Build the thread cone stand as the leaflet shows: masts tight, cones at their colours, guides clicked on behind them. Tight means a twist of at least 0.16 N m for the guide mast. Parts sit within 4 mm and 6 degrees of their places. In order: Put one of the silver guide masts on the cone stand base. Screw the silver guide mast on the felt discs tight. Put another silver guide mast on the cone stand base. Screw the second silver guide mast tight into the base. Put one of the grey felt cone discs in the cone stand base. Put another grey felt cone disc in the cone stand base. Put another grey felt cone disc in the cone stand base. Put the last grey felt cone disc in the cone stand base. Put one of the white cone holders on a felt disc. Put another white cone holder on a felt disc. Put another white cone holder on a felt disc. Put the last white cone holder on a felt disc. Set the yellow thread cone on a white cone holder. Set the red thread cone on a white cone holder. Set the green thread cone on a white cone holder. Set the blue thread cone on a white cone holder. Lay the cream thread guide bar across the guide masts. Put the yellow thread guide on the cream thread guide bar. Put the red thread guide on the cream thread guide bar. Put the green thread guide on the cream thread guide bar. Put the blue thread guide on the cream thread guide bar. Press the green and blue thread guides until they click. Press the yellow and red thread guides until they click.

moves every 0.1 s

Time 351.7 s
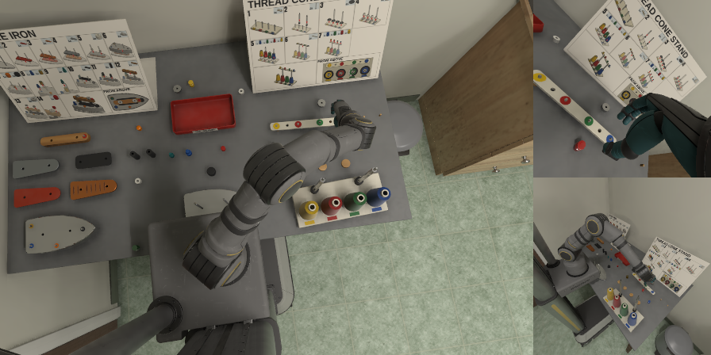C579 R548747343500600500494500600042t513512604i518567606m503567605e504651281

R448531522500495500500
R456534516
R470536510
R483533505
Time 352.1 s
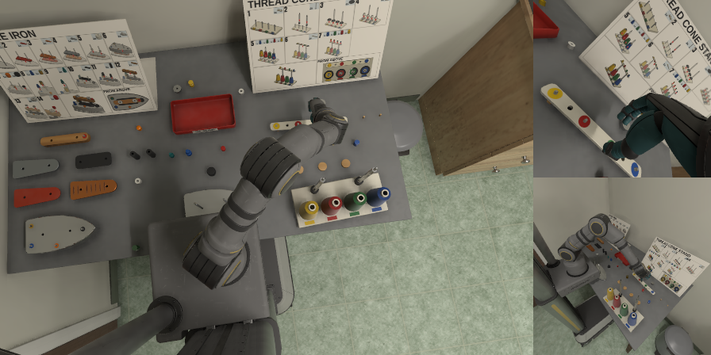C579 R535756348500600500490500600042t513512604i518567606m503567605e502653284

R493523502
R497512501
hold
hold
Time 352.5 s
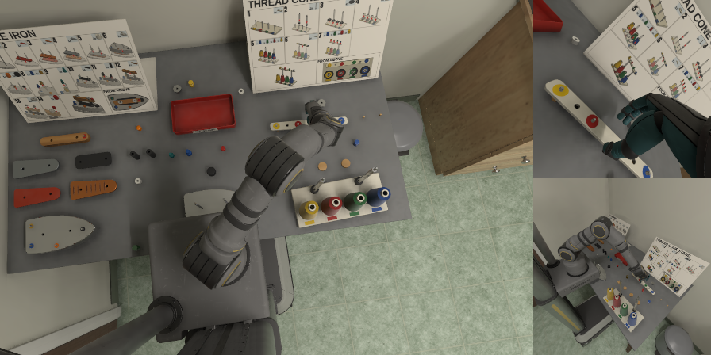C579 R534762349500600500490500600042t513512604i518567606m503567605e504656286

hold
R500505500
R500511500501499500500
R500516499
R500517499
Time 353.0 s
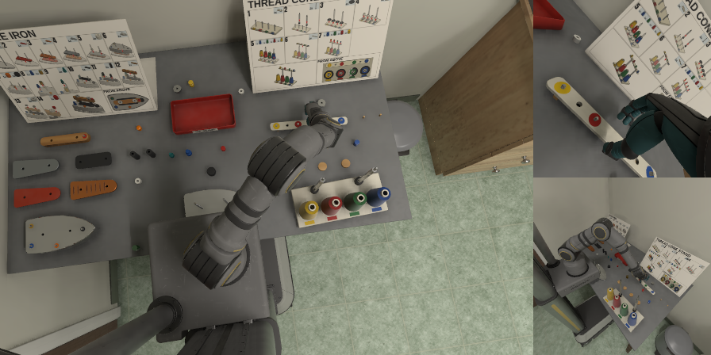C579 R534765348500600500489500599042t513512604i518567606m503567605e506657286

R500514500
R500511500t500502500i500497500m500497500
R500507500t500508500i500491500m500492500
R501504500t500512500i500488500m500488500
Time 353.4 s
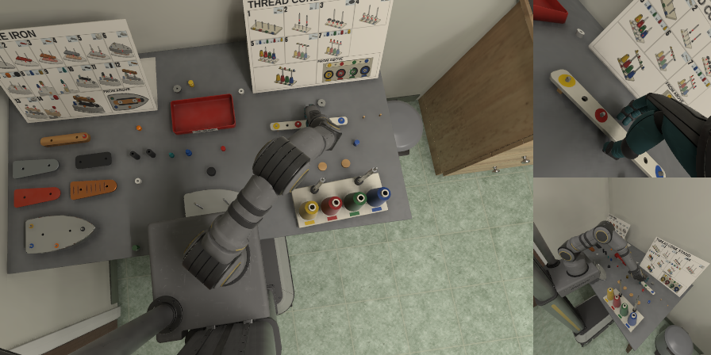C579 R534769348500600500489500599037t513514605i518563606m503564605e508660287

R500502500t500511500i500487500m500488500
Rt500511500i500493500
Rt500500499i500497499m500500499
R500501500t500505498i500496498m500500499
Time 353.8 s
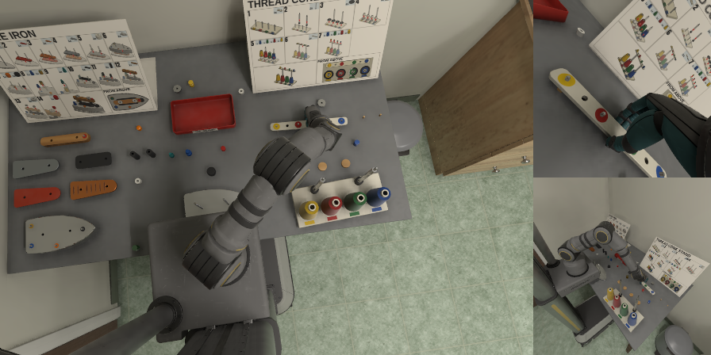C579 R534769348500600501489499599022t513520605i518556606m503556606e508660287

Rt501509497i500493497m501498498
Rt501511497
Rm500497499
R500498500
R500497500i499493499
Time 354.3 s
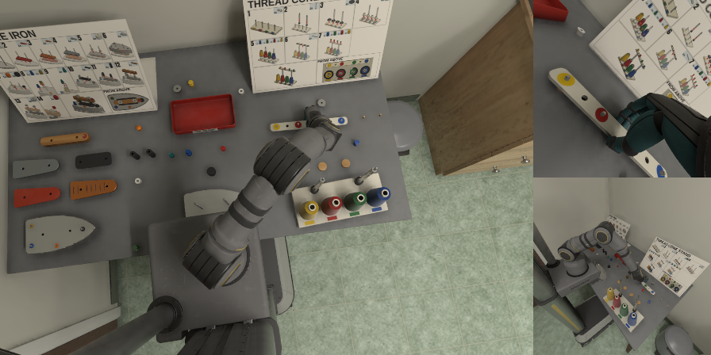C579 R534769348500600500489500599022t513521604i518555605m503556605e508661287

R500494500i499493498
R500492500
R500488500
R500485501
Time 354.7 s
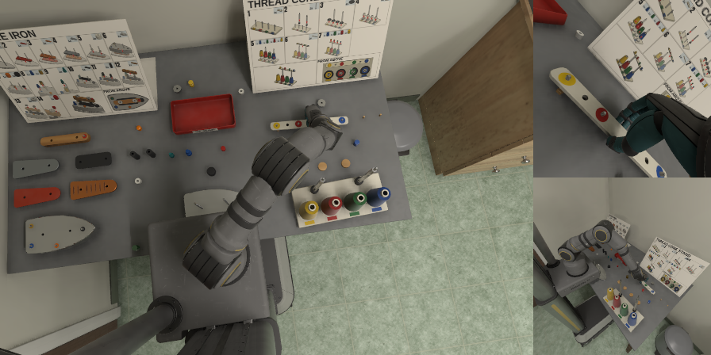C579 R534767348500600501489500599022t513521604i517555605m503556605e507659286

R500482501
R499484501
R499489500
hold
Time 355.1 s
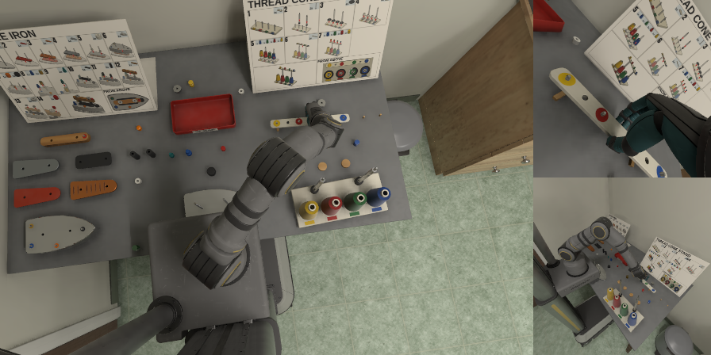C579 R534762348500600501489499599022t513521604i517555605m503556605e505656285

hold
hold
hold
R503489493
R507478485
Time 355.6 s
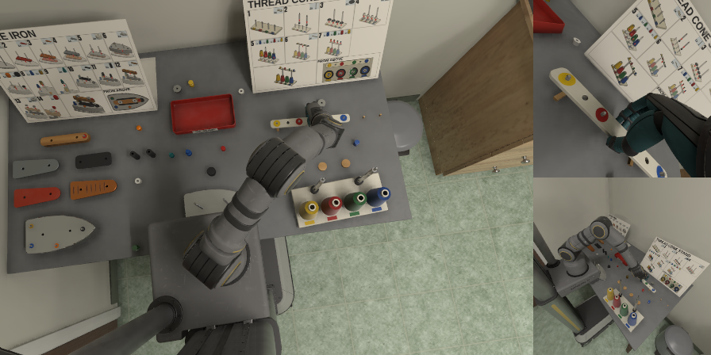C579 R534761347500600500489500599022t513521604i517555605m503556605e505655285

R511465474
R514457467500499501500
R516453462499498501500
R517451459
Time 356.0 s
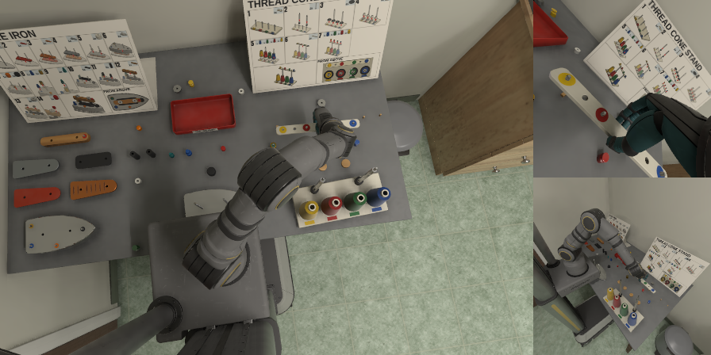C579 R539747337500600501488499599022t513521604i517555605m503556605e502647278

R518452457499497500500
R518452456
R518454454499497500500
R518455454
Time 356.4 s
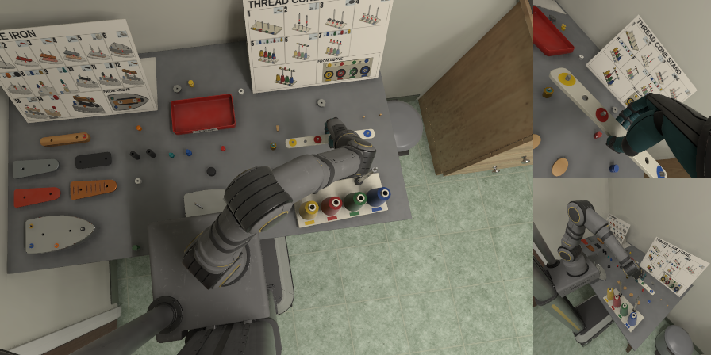C579 R545732323501600500485500599022t513521604i517555605m503556605e497639268

R518457452499497501500
R519459451500497501500
R519465451500496500500
R517472453499496500500
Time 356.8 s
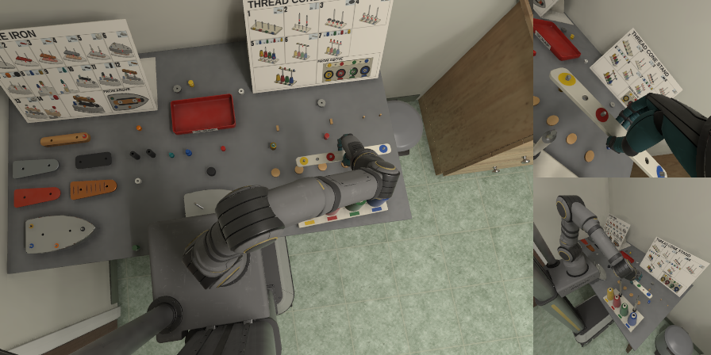C579 R551720308500600501482499598022t513521604i517555605m503556605e494635260

R513486461499496500500
R510498470
R506504482
hold
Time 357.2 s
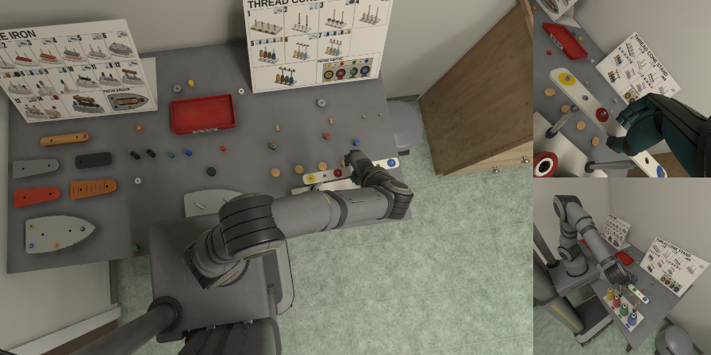C579 R554719298500600500479500598022t513521604i517555605m503556605e495635258

hold
hold
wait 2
R499501501
R499503501499499499500
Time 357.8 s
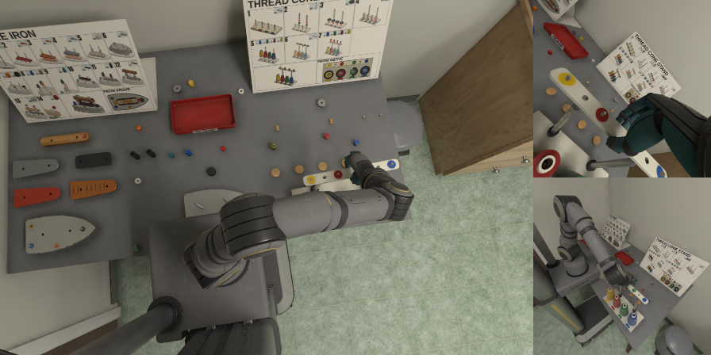C579 R554719298500600500479500598022t513521604i517555605m503556605e495635258

R499505501
R500506501
R500506501500500500500
hold
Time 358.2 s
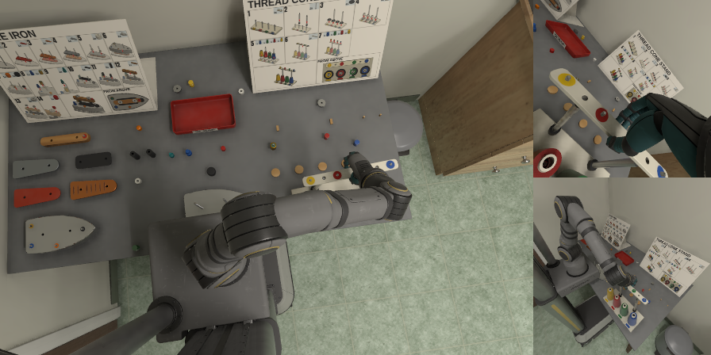C579 R554721298501600499478501598022t513521604i517555605m503556605e496635258

R500502500
hold
hold
R500500501
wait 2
R500504501
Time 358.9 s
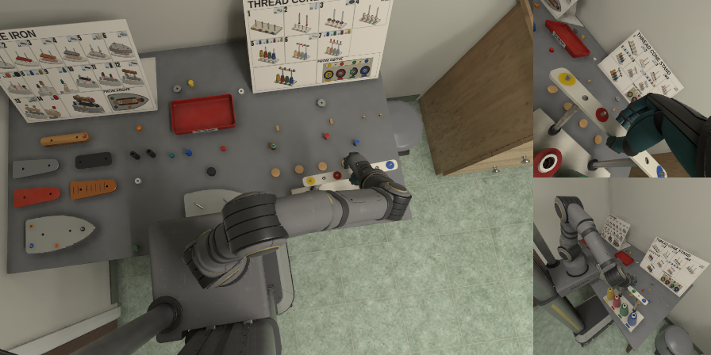C579 R554721298501600499479501598022t513521604i517555605m503556605e496635258

R499507501
R499509500
R500508500t501507499i500494499
R500505500t500503500i500498500m500499500
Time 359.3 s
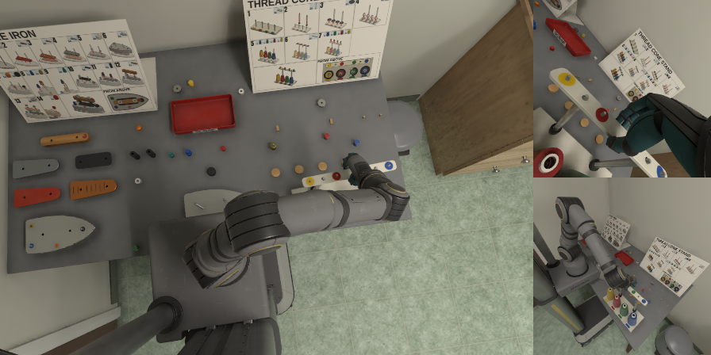C579 R554724298501600499479501598022t513521604i518555605m503556605e497636259

R500503501t500499500i500501500m500501500
Rt500499500m500502500
Rt500498500i500502500m500502500
Rt500498500i500503500m500503500
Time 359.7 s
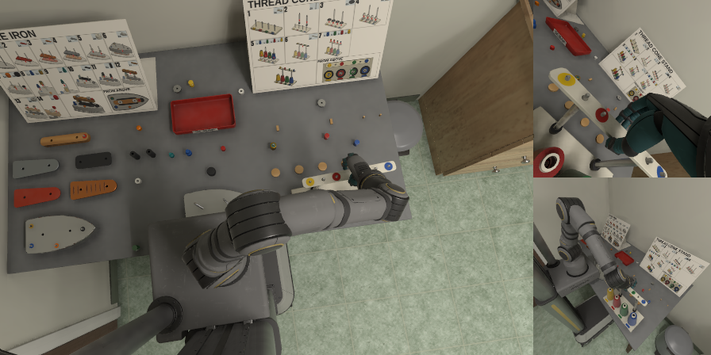C579 R554725298501600499479501598026t513518604i518557605m503558605e498636259

Rt500495500i500507500m500506500
Rt500494500i500508500m500507500
Rt500496500
hold
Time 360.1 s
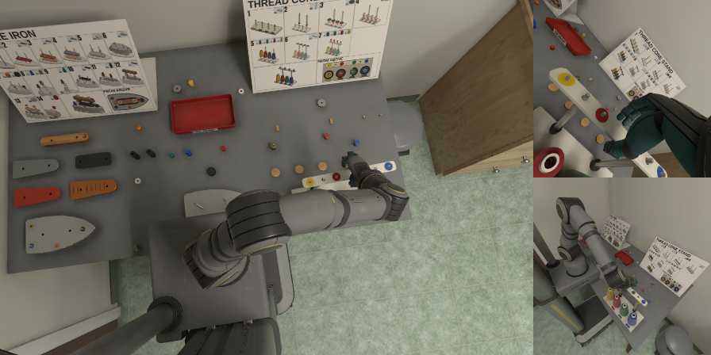C579 R554725298501600499479501598039t512513604i518565605m503565605e498636259

Rt500503500i500498500m500499500
R500490501t500505500m500499500
R499476501t500501500i500499500
R492468510500495500500t500502500i500498500
R483469522500488500500t500499500i500499500m500498500
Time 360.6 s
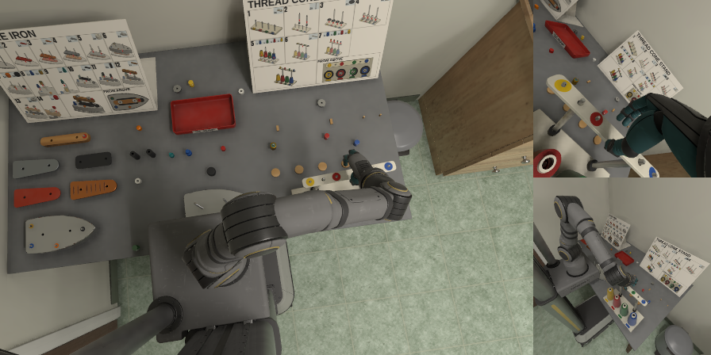C579 R554719298501600499478501598034t513516604i518563606m503564605e495635258

R472483536500484500500t501500500
R464499545500484500500t501500500
R458513549500485500500t500501500
R455521549500487500500t499500500
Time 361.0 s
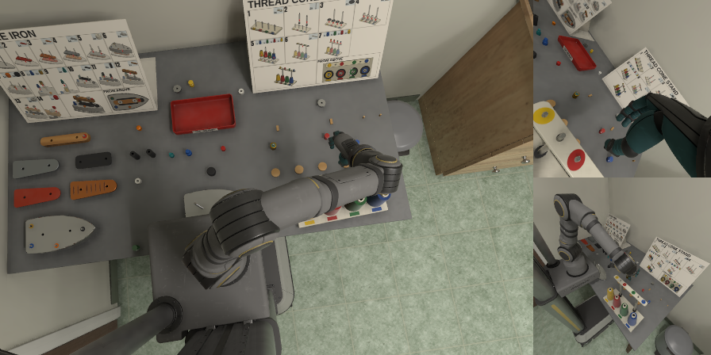C579 R543716311501600500462501592033t513516604i518562605m503562605e492634259

R454525548500488500500
R454526548500490500500
R453526547500490501500
R452526546500491501500
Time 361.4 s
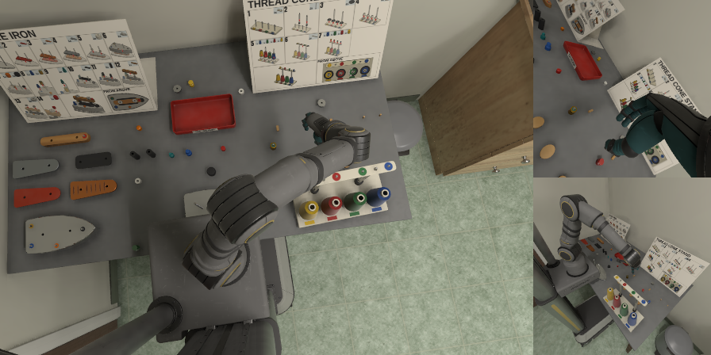C579 R529725326501600499450501587033t512517604i518562605m503562605e492636265

R450525545501491500500
R449524544501491500500
R448524544501491500500
R448522543500491500500e493512528
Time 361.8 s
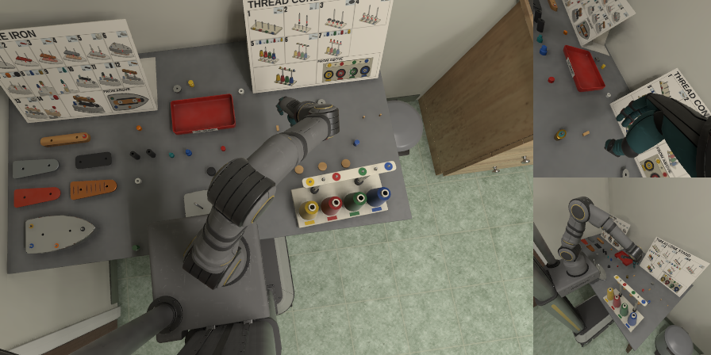C579 R512733340501600500442501581033t512517604i518562605m503562605e491638272

R447521542500491500500
R445519542500491500500
R444518540501490500500
R443516540501490500500
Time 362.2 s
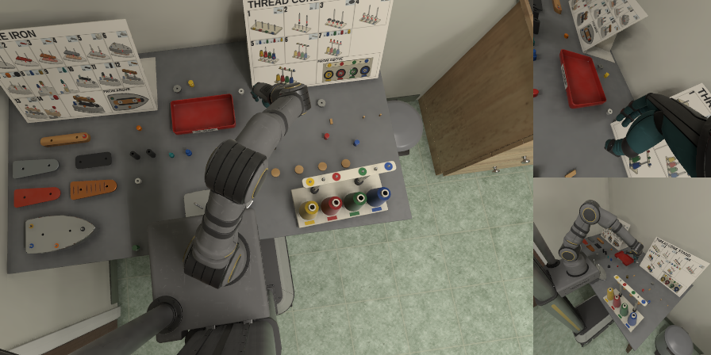C579 R495739353501600499434501575033t512517604i518562605m503562605e488643281

R442515538501490500500
R441513538500491500500
R440512536500490501500
R439510535501490500500
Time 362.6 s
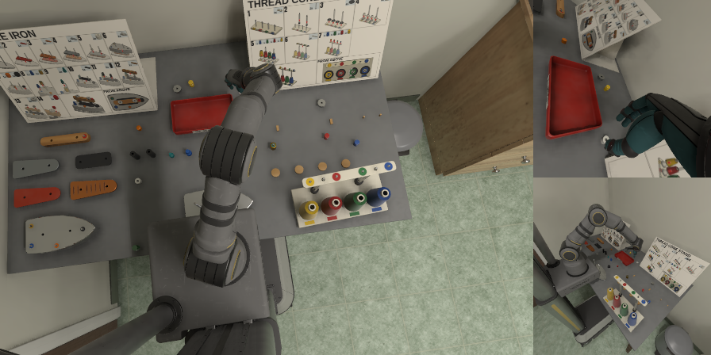C579 R476744365501600499426501567033t512517604i518562605m503562605e483649290

R438510533501489500500
R437509532501488500500
R437511530500487501500
R437513527500485501500
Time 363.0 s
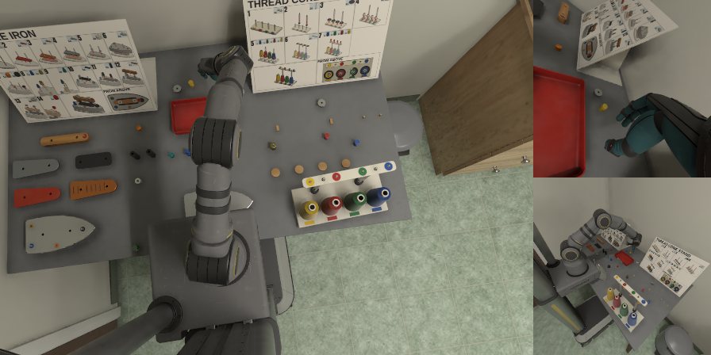C579 R456747375501600499418501557033t512517604i518562605m503562605e476657298

R442520522500484501500
R450529517501483500500
R465535511501485500500
R479537506501488500500
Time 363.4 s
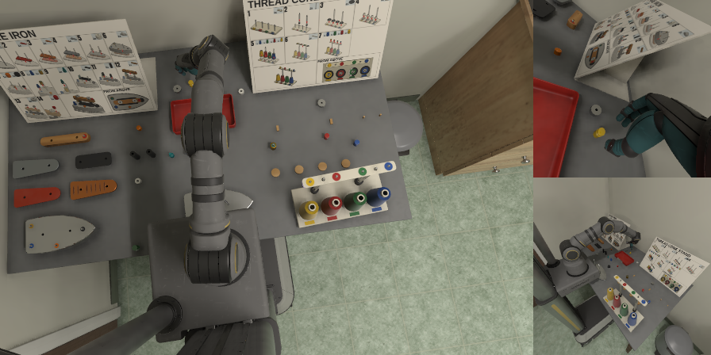C579 R439755381501600499409501541033t512517604i518562605m503562605e470671305

R491529503
R498518501
hold
R501502500
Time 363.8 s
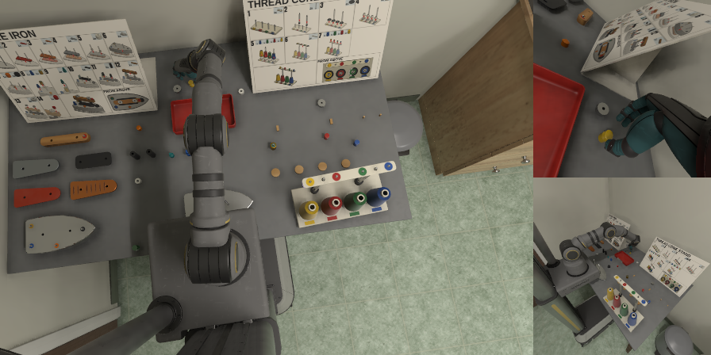C579 R436763382501600500406501535033t512517604i518562605m503562605e469678307

hold
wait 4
R501499499
hold
hold
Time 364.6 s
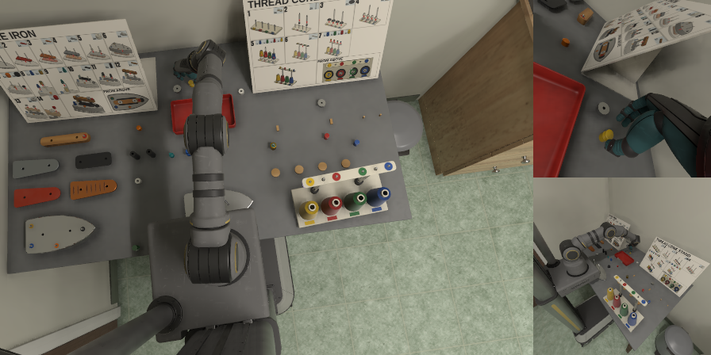C579 R437763382501600500407501535033t512517604i518562605m503562605e469678307

hold
R501505500
R501511500
R501516500
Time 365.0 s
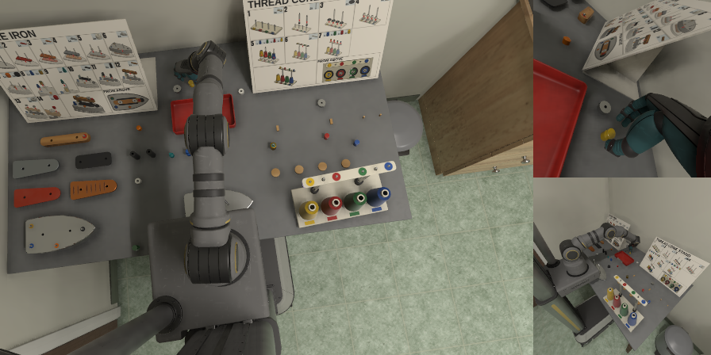C579 R437765382501600500407501535033t512517604i518562605m503562605e469679307

R501517500
R500515499
R500512500t500503500i500497500m500498500
R500508500t500505500i500494500m500495500
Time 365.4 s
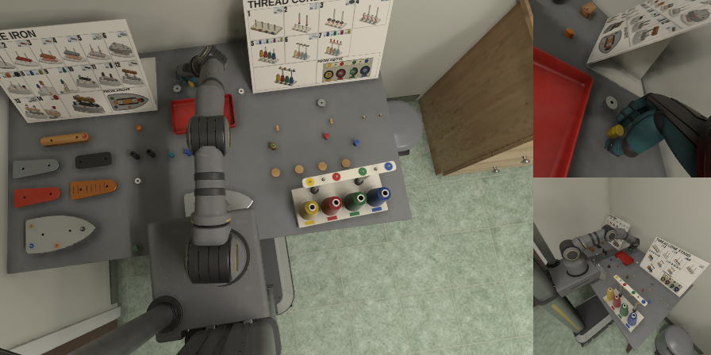C579 R437769382501600500407501536032t512517604i518562605m503562605e469683308

R500505500
Rt500505500i500494500m500495500
Rt500504500i500494500m500495500
Rt500504500i500494500m500495500
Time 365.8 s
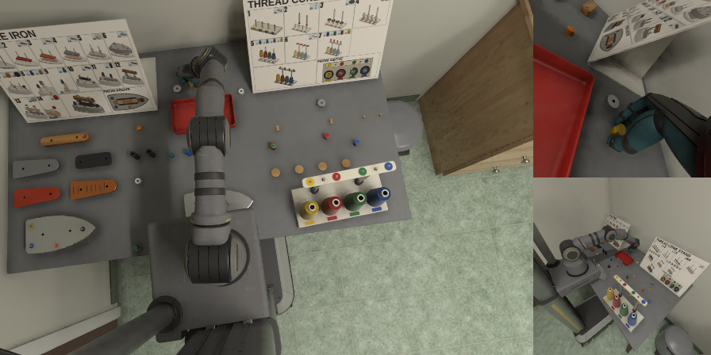C579 R437770382500600500407501536018t512523605i518553606m503555605e469684308

Rt500504500i500494500m500495500
Rt500504500i500494500m500495500
Rt500505500i500494500m500495500
Rt500499500i500499499m500495500
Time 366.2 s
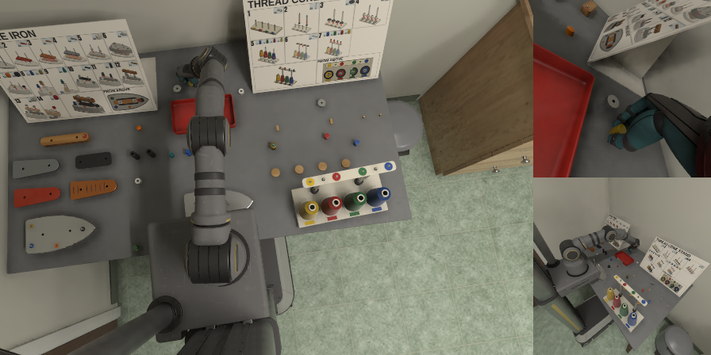C579 R437770382500600500407500536011t512525605i518549606m503550605e469684308

R501500500t500499500m500495500
Rt501506498i500494498m500499499
Rt501514497i500491498m501500499
Rt502516495i499489497m501499498
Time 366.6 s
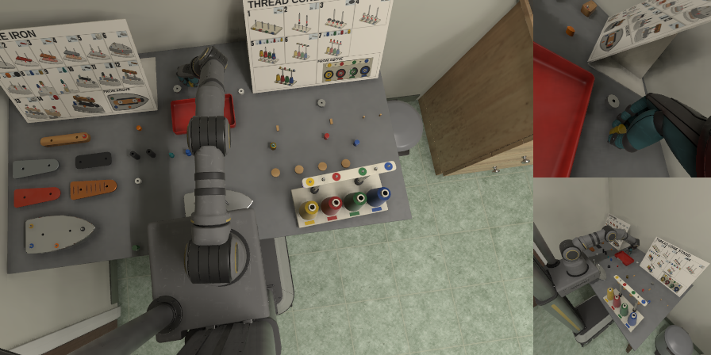C579 R437771382501600500407501535009t512526605i518547606m503548605e469684308

Rm500497499
Rt502513496m500496498
Ri499489496m500495498
Rt502513496
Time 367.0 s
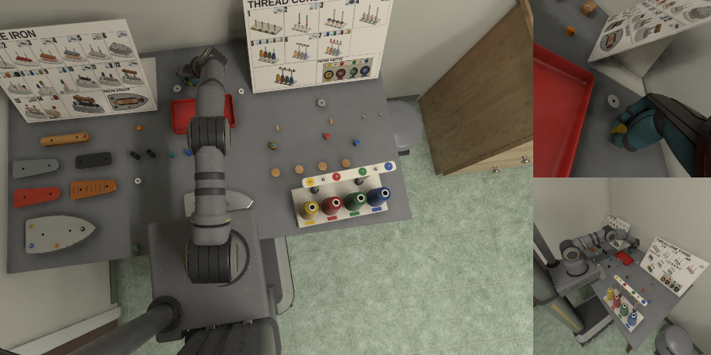C579 R437770382500600500407501535008t512527604i518547606m503548605e469684308

R500498500t502514496
R500497500i499489496
R500494500
R501491500t502515495i499488495
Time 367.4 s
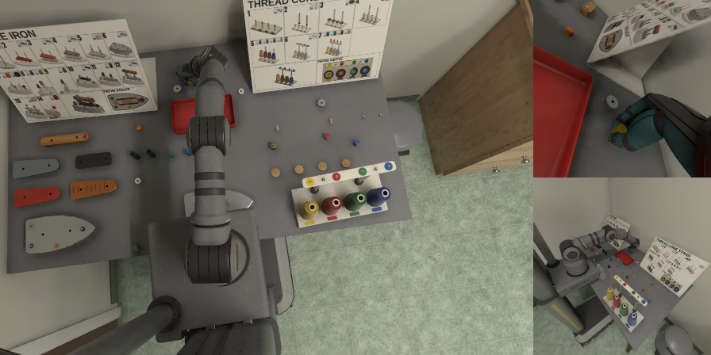C579 R437769382500600500407500536008t512527605i518547606m503548605e469683308

R501483499500501500500
R503475497500504500500t502516495e498475494
R510461491500508500500t503516495e501456487
R518451483500512500500e505442479
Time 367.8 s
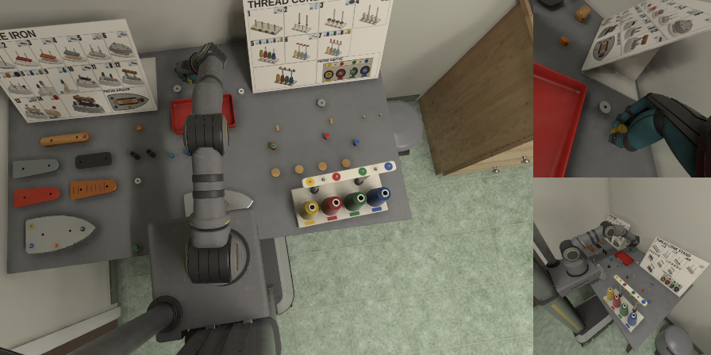C579 R438761380501600500408500540007t512527605i518546606m503548605e469676306

R529448474500514500500t503518494i498488495m501495498e511435471
R536451466499514500500e514436465
R541457461499514500500e516442461
R544462457499513500500e516448458
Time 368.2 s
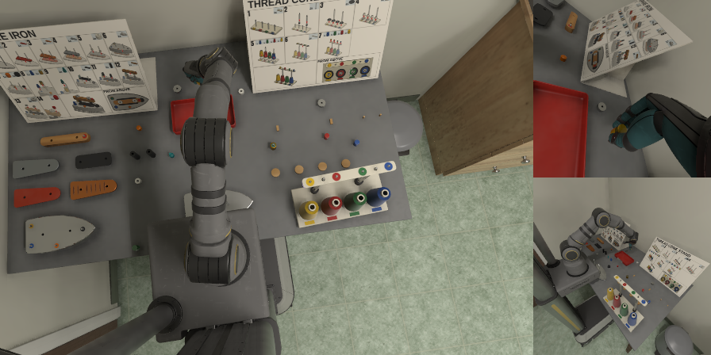C579 R449746370500600500416500554008t512527605i517546606m504549605e474656296

R547468455499512500500e515455457
R548471453499511500500
R549474452499511500500
R549477452499511500500
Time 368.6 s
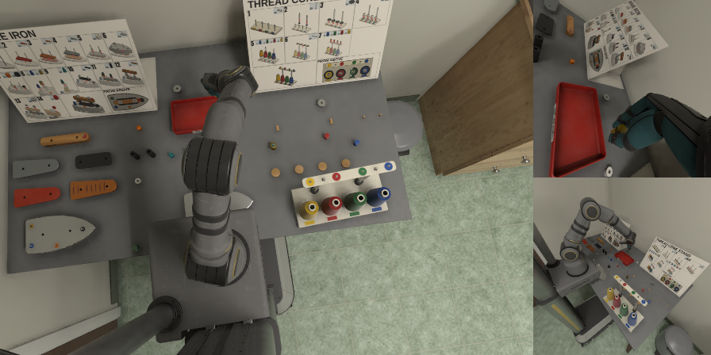C579 R465736356500600500424500564008t512527605i517546606m504549605e478642282

R550479451499511500500
R550481451499511500500
R550482451499511500500
R550483451499511500500
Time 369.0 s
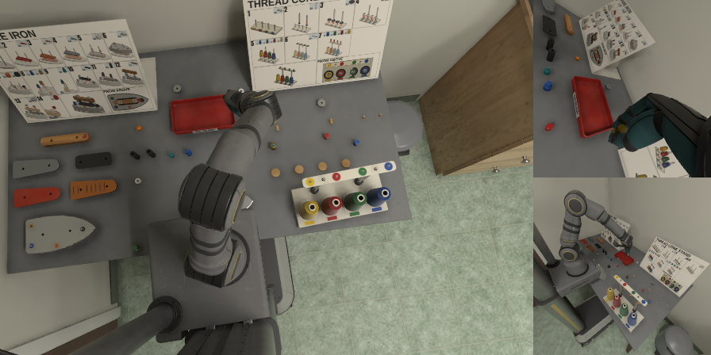C579 R481730340500600500432500574008t512527605i517546606m504549605e480634268

R550483450499511500500
R550484450499511500500
R550485450499511500500
R550485450499512500500
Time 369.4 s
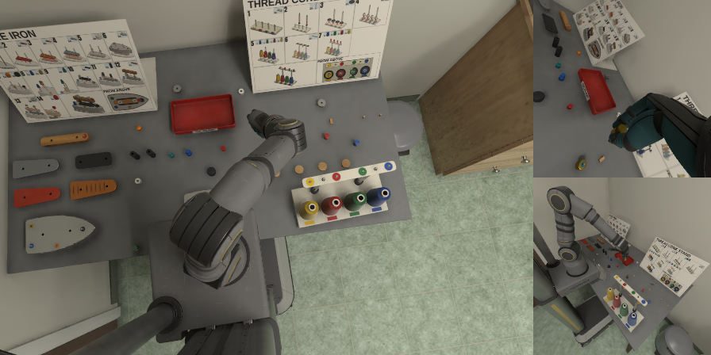C579 R497725325500600500442500581008t512527605i517546606m504549605e479630256

R550485450499513500500
R550485449499514500500
R550486449499515500500
R549486449499516500500
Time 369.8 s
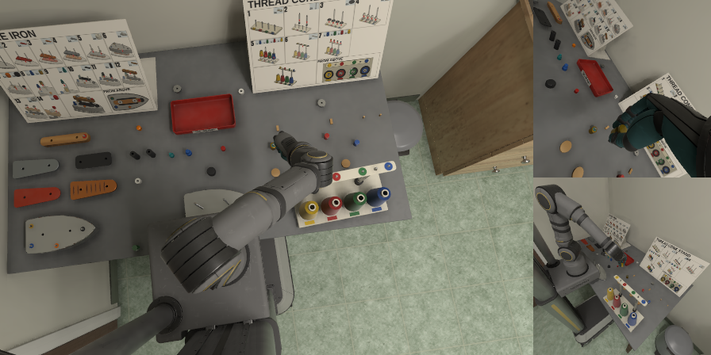C579 R513720309500600500455500589008t512527605i517546606m504549605e477629247

R547487451499518500500
R543488455499519500500t504517494m500494497
R534494463499517500500
R525500473499514500500
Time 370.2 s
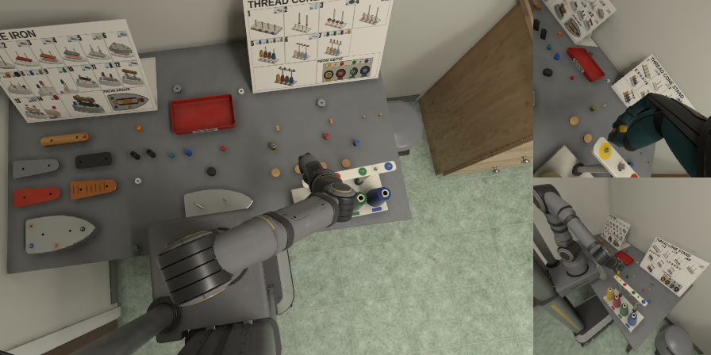C579 R526717295500600500473500596007t514527605i517546606m503548605e476629242

R515503484
Rt500512497i500491497m500497499
hold
Rt499512496i500490496
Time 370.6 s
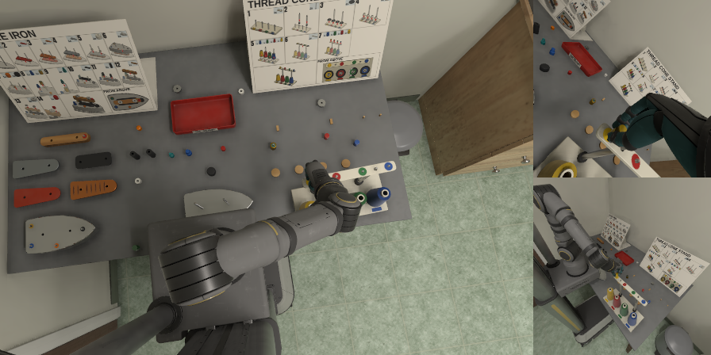C579 R528718292500600500479500598007t514527605i517546606m503549605e476629242

hold
hold
hold
hold
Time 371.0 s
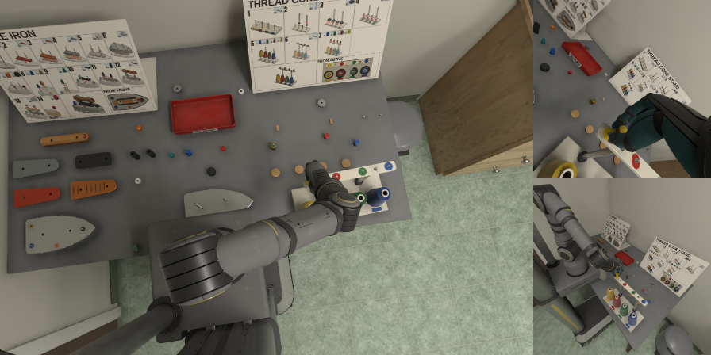C579 R528718292500600499479501598007t512527605i518545605m503549605e476629242

R500501502
hold
Rt502514496m500496498
hold
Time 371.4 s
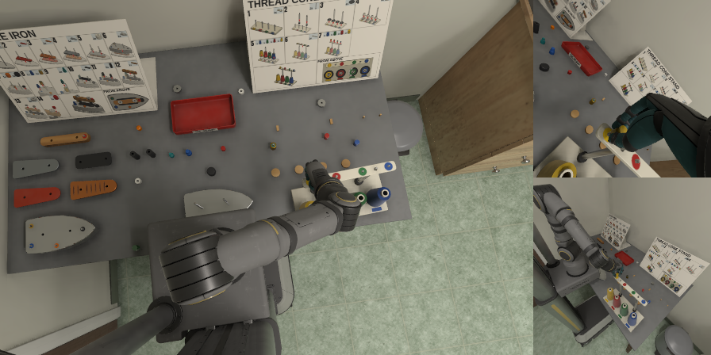C579 R528718292500600499479500598007t512527605i518545605m503549605e476629242

hold
R499500501501501495500t502515495
R498500501502501491500i499490496
R497501501503500488500m501495498
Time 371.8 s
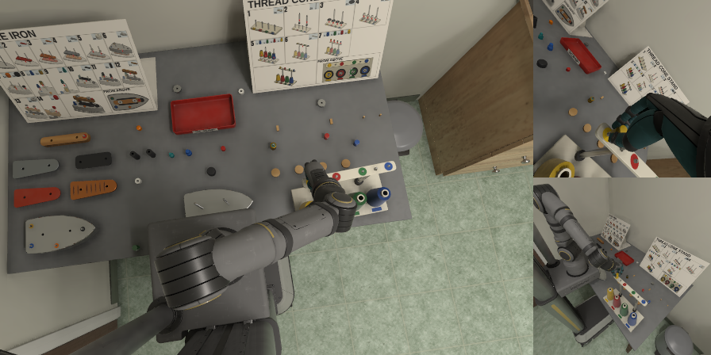C579 R528718292505600501479500598007t512527605i517545605m503549605e475629241

R497501500504500487500
R498501500504500486500
R498501500504500486500t501516495i500489495
hold
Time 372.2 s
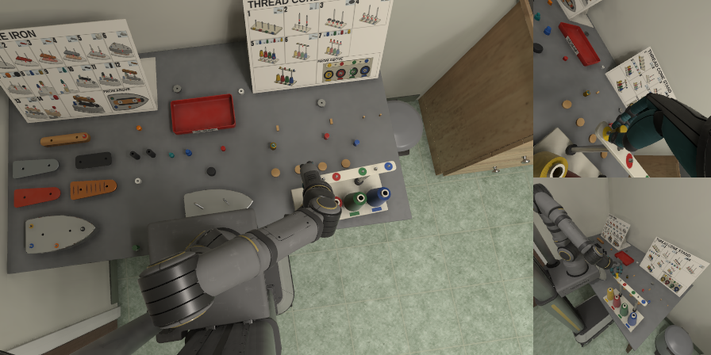C579 R528719292520598506479499598006t512527605i518544605m503549605e470629235

hold
Ri498491496m501493497
Rt502515495i498495498m501490496
hold
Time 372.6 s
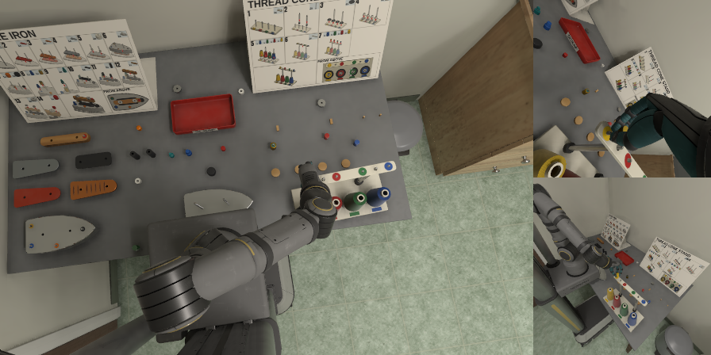C579 R528719292523597506479499598003t512530604i517540604m503551606e468630234

Rm500488495
R500500501501500498500t502509497i500498499m500490495
R501500500504500495500
R501500500505500494500t501509497m501491496
